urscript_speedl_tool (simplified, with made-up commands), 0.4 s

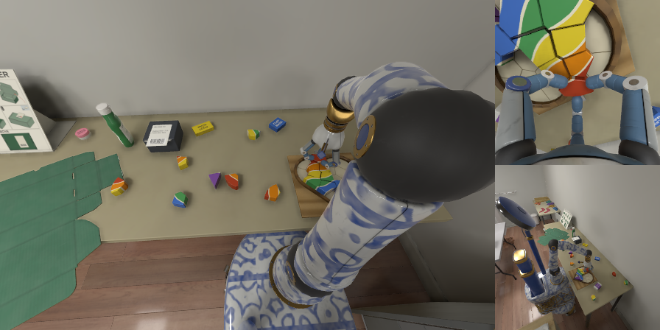R 244 500 390, 0 100 -1, -52 1 86, 31, tips 0 -25 133, 20 11 132, -20 11 132. Base. Camera 535, 0 81 59, 100 0 0

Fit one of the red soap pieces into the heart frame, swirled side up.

speedl(in_tool([-0.001, -0.001, 0.001, 0.00, 0.00, 0.00]), a=5)
rq_move(186)
set_thumb([0.000, -0.016, 0.005])
set_index([0.019, 0.013, 0.005])
set_middle([-0.018, 0.010, 0.005])
set_base([0.000, 0.000, 0.000])
